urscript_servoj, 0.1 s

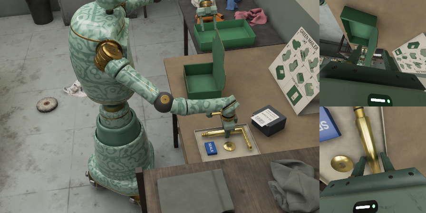R joints 62 33 -49 49 96 -98 30, 589 -350 24, 2 17 -98, -9 98 17, 45. L joints 86 50 -73 73 144 -92 -38, 577 250 252, 8 -65 -76, 100 9 2, 60. Torso joints 337. Base. Camera 311 -1563 1282, -2 75 -66, 100 -3 -6
servoj([1.0754, 0.5794, -0.8558, 0.8483, 1.6714, -1.7191, 0.5287]) # right
rq_move(150) # right
servoj([1.5019, 0.8700, -1.2688, 1.2721, 2.5138, -1.6088, -0.6668]) # left
rq_move(115) # left
set_torso([0.337])
set_base([0.000, 0.000, 0.0000])

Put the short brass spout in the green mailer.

servoj([1.0751, 0.5795, -0.8557, 0.8472, 1.6714, -1.7188, 0.5276]) # right
rq_move(243) # right
